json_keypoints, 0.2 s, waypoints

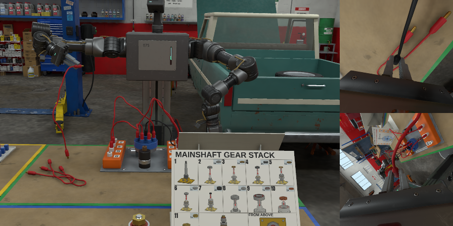R 407 -398 467, 19 84 -51, -39 -41 -82, 15. L 444 300 59, 1 16 -99, -100 5 0, 15. Base. Camera 2130 -23 697, -96 5 -26, 4 100 2
{"right": {"points": [383.4, -498.4, 528.8, 413.6, -390.7, 482.0, 399.9, -405.4, 452.8]}, "left": {"points": [443.3, 280.6, 177.5, 426.8, 301.3, 59.2, 462.0, 299.3, 59.2]}, "base": [0.0, 0.0, 0.000]}

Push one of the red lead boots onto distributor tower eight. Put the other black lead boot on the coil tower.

{"right": {"points": [383.3, -498.4, 529.0, 410.5, -393.8, 475.9, 402.8, -402.2, 459.3]}, "left": {"points": [443.2, 280.7, 177.6, 434.3, 300.9, 59.2, 454.4, 299.7, 59.2]}, "base": [-0.1, 0.0, 0.000]}
